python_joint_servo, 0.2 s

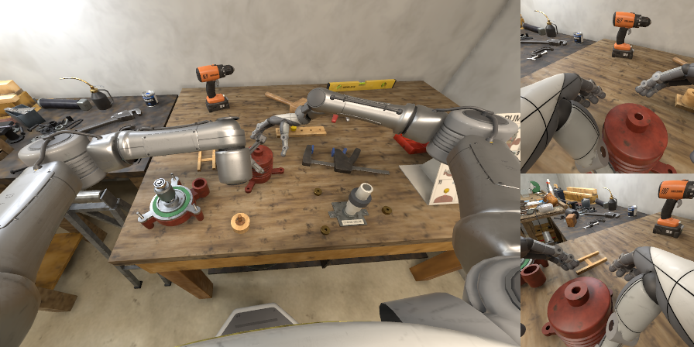R joints 64 56 -64 94 114 -44 10, 661 -111 119, -39 48 -78, 78 63 0, 104, tips 8 -18 128, 25 121 130, 6 121 130, -12 121 126. L joints 71 33 -69 114 -153 95 -39, 600 -34 119, 39 -48 -79, -78 -63 0, 104, tips 8 18 128, 25 -121 130, 6 -121 130, -11 -122 126. Torso joints 784. Base. Camera 134 -12 580, 65 -9 -76, -14 -99 0
right.servo_j([1.122, 0.976, -1.117, 1.641, 1.987, -0.772, 0.166])
right.gripper.move(0.104)
right.move_thumb(0.008, -0.018, 0.128)
right.move_index(0.025, 0.121, 0.130)
right.move_middle(0.006, 0.121, 0.130)
right.move_ring(-0.012, 0.121, 0.126)
left.servo_j([1.242, 0.574, -1.198, 1.998, -2.674, 1.653, -0.687])
left.gripper.move(0.104)
left.move_thumb(0.008, 0.018, 0.128)
left.move_index(0.025, -0.121, 0.130)
left.move_middle(0.006, -0.121, 0.130)
left.move_ring(-0.011, -0.122, 0.126)
torso.move(0.784)
base.move(0.000, 0.000, 0.000)

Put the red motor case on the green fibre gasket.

right.servo_j([1.120, 0.977, -1.115, 1.643, 1.984, -0.768, 0.163])
right.move_thumb(0.007, -0.019, 0.128)
left.servo_j([1.242, 0.574, -1.198, 1.997, -2.674, 1.652, -0.688])
left.move_thumb(0.007, 0.018, 0.128)
left.move_middle(0.006, -0.121, 0.131)
